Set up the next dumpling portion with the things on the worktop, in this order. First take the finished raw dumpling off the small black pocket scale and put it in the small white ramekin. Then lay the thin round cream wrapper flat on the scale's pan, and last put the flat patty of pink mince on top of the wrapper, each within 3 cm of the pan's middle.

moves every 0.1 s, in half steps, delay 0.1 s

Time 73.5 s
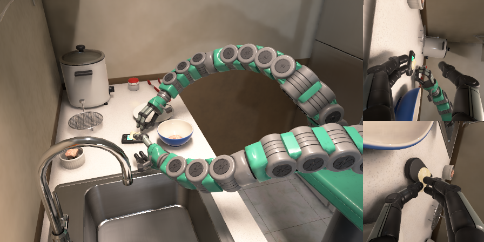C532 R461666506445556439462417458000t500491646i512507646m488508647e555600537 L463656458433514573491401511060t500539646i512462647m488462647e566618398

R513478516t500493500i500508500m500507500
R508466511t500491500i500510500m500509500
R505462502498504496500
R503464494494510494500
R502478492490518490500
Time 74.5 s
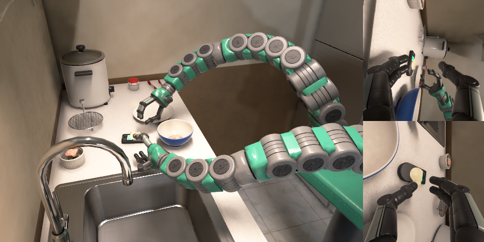C532 R464656507439558446440422484023t500479646i512520646m488520647e563589539 L463656458433514573491401511060t500539646i512462647m488462647e566618398

R501496493485528481500
R500500491483528482500
R500500491483528482500
R497498490485528481500
R498498492485528481500
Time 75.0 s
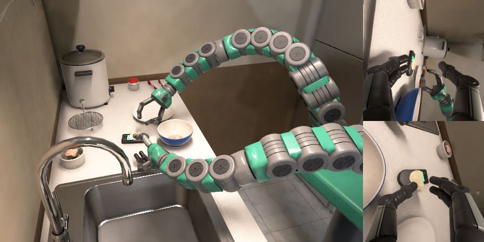C532 R463656504436561453427433513023t500479646i512520646m488520647e564584536 L463656458433514573491401511060t500539646i512462647m488462647e566618398

R500500488483528482500
R499500489483528482500
R498498488485528481500
R497496490486530483500
R497496490484530484500
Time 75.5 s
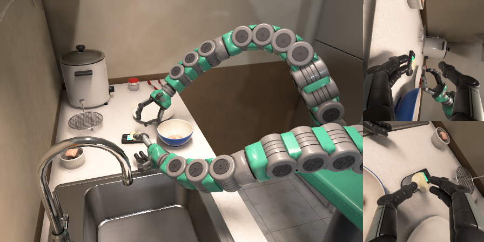C532 R463656502435566461424451543023t500479646i512520646m488520647e562578528 L463656458433514573491401511060t500539646i512462647m488462647e566618398

R496498489483528482500
R498498488485528481500
R498498488485528481500
R497498490483528482500
R497498490483528482500
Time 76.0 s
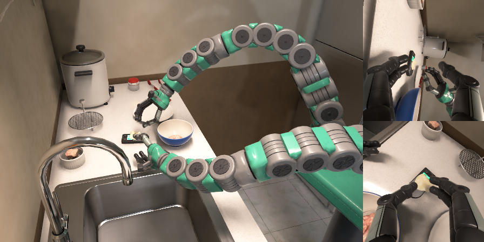C532 R462655499438572468433472569023t500479646i512520646m488520647e560572518 L463656458433514573491401511060t500539646i512462647m488462647e566618398

R497498490485528481500
R497498490485528481500
R496498489483528482500
R499500489483528482500
R499502489483528482500
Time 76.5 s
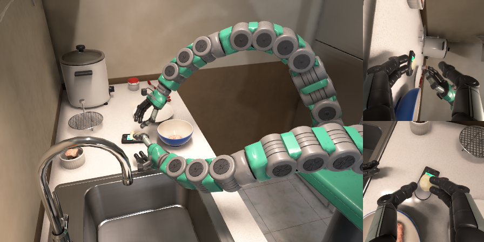C532 R461654496443578473451495587023t500479646i512520646m488520647e556570508 L463656458433514573491401511060t500539646i512462647m488462647e566618398

R497500490484528484500
R497498490483528482500
R497498490485528481500
R497500490486526483500
R498500492488520486500
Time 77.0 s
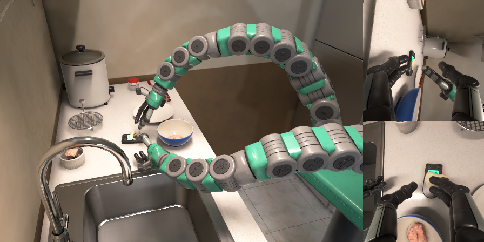C532 R461654494449583476475513596023t500479646i512520646m488520647e553570501 L463656458433514573491401511060t500539646i512462647m488462647e566618398

R497496495491514491500
R497496499494508497500
hold
R502500499500500500500
hold
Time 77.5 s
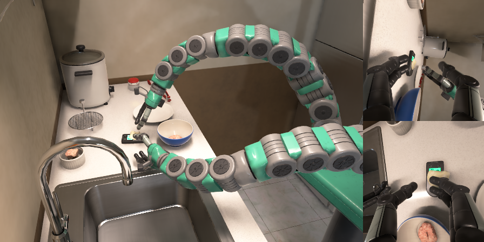C532 R461654493453585475487522597023t500479646i512520646m488520647e551571500 L463656458433514573491401511060t500539646i512462647m488462647e566618398

R498500501
R485504501
R469508501
R455514502
R446518502
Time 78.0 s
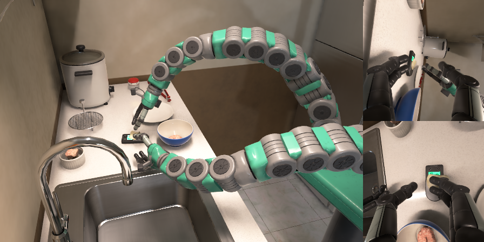C532 R457655493453585475487521597023t500479646i512520646m488520647e548573501 L463656458433514573491401511060t500539646i512462647m488462647e566618398

R449520503
R454520503
R467528502
R480526502
R494526501
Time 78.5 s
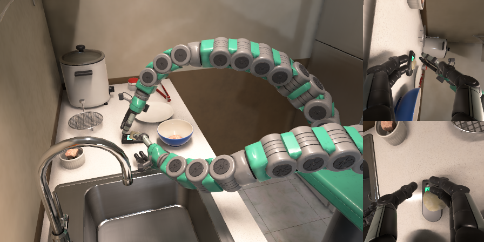C532 R445661493453585475487521597023t500479646i512520646m488520647e538584505 L463656458433514573491401511060t500539646i512462647m488462647e566618398

R498520501
R505510502
R510504501
R512500500
R514500501
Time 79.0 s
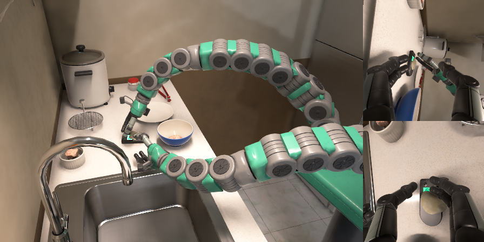C532 R445665493453584475487521597023t500479646i512520646m488520647e538585505 L463656458433514573491401511060t500539646i512462647m488462647e566618398

R514498501
R514496501
R514494501
R514492501
R514496501
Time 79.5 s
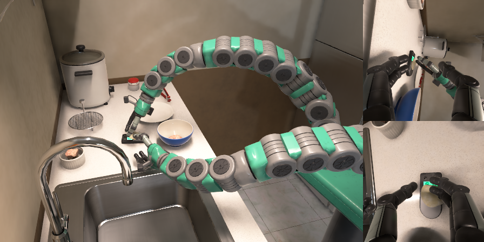C532 R449664494453584475487521597023t500479646i512520646m488520647e541582504 L463656458433514573491401511060t500539646i512462647m488462647e566618398

R517502502
R515508503
R513508502
R509506500
R507502501
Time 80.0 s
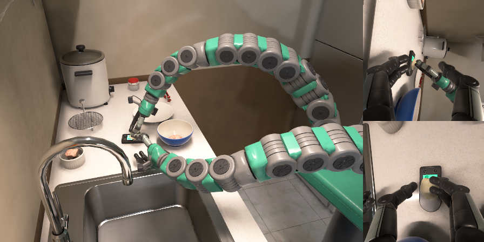C532 R453665494453584475487521597023t500479646i512520646m488520647e543580503 L463656458433514573491401511060t500539646i512462647m488462647e566618398

R507494501
R507484501
R512472500
R515466503
R515468503
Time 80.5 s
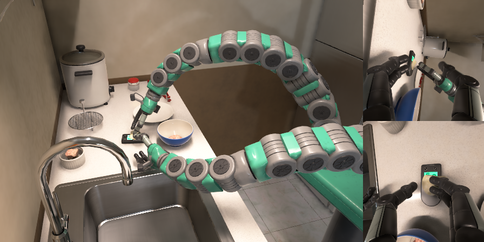C532 R456661494453584475487521597023t500479646i512520646m488520647e546577503 L463656458433514573491401511060t500539646i512462647m488462647e566618398

R514478501
R507490501
R503498501
hold
hold
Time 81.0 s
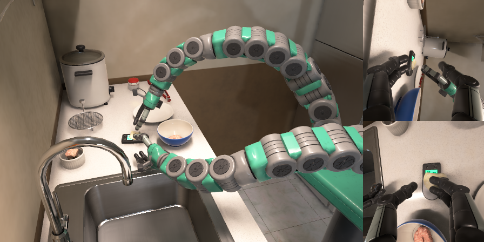C532 R458657495453585475487521597023t500479646i512520646m488520647e549573502 L463656458433514573491401511060t500539646i512462647m488462647e566618398

R493508499501500490500
R487518498503500480500
R485522494503498473500
R484524495504498470500
R486526499503498476500
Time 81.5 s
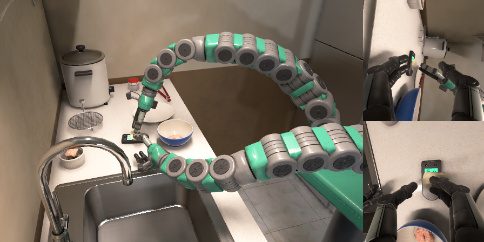C532 R456661494467592478490520597024t500479646i512520646m488520647e542579504 L463656458433514572491401511060t500539646i512462647m488462647e566618398

R489522501500500484500
R494518501500500491500
R498518501
R498510501
R497506499
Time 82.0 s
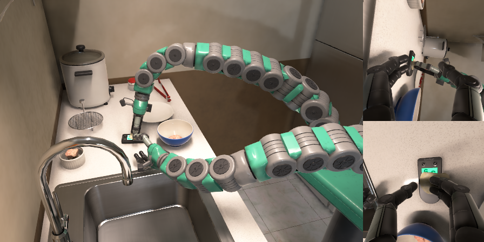C532 R455666494478595479492520598024t500479646i512520646m488520647e532590507 L463656458433514573491401511060t500539646i512462647m488462647e566618398

R497504499
R496502500
R493500499
R492500498m500501500
hold
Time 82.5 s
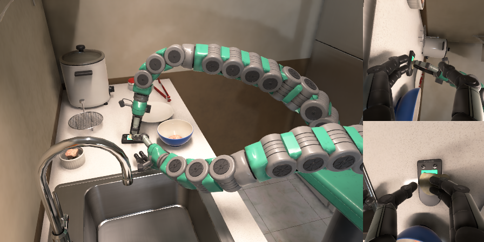C532 R454667494478595478492520598023t500479646i512520646m488519646e532591508 L463656458433514573491401511060t500539646i512462647m488462647e566618398

hold
hold
hold
R503500501
R504500500
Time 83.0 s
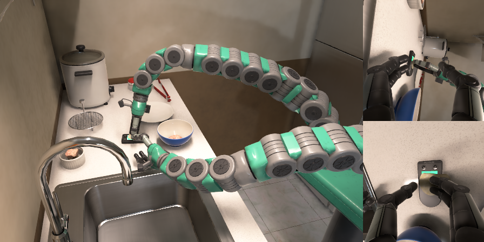C532 R453667494478595478492520598024t500479646i512520646m488520646e531591508 L463656458433514573491401511060t500539646i512462647m488462647e566618398

R506500499
R509500500
R509498500
R510498501
R512502500
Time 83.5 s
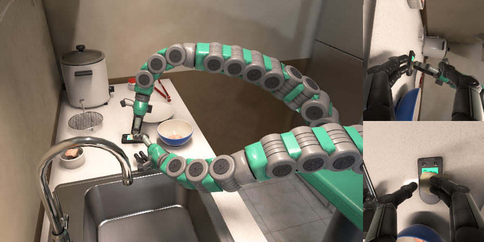C532 R455667494478595478492520598024t500479646i512520646m488520646e533589507 L463656458433514573491401511060t500539646i512462647m488462647e566618398

R513502500
R513502500
R511500499
R509498500
R510498501
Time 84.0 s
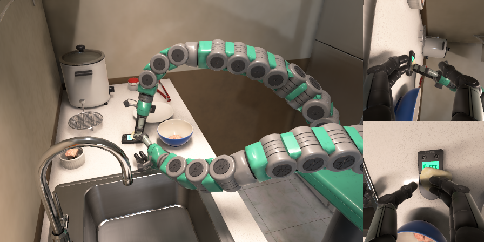C532 R458667494478595478492520598024t500479646i512520646m488520646e535586506 L463656458433514573491401511060t500539646i512462647m488462647e566618398

R512500500
R512500500
R512500500
R509500500
R508500498
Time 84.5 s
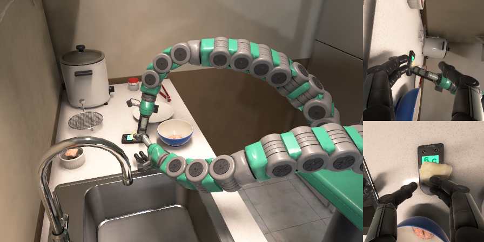C532 R461667494478595478492520598024t500479646i512520646m488520646e538584505 L463656458433514573491401511060t500539646i512462647m488462647e566618398

R507500501
R505502502
R504502500
hold
hold
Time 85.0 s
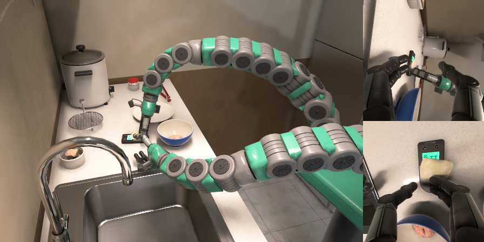C532 R463667494478595478492520598024t500479646i512520646m488520646e539582504 L463656458433514573491401511060t500539646i512462647m488462647e566618398

hold
R500494500500502509500
R496490502499504519500
R488488502499504523500
R478492501500502521500
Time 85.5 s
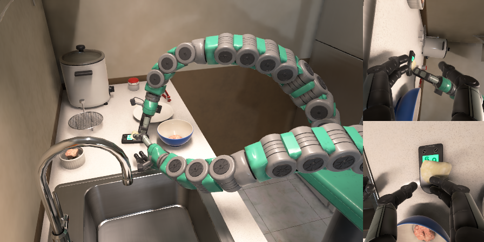C532 R462666494469592478492520598024t500479646i512520646m488520646e542580502 L463656458433514573491401511060t500539646i512462647m488462647e566618398

R473498501500502513500
R478504501
R485506501
R491506500
R497506499
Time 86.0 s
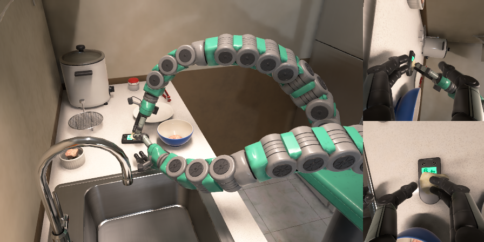C532 R456666495462590479491520598024t500479646i512520646m488520646e542580502 L463656458433514573491401511060t500539646i512462647m488462647e566618398

R500504500
R500502500
R500502500
hold
R502502499
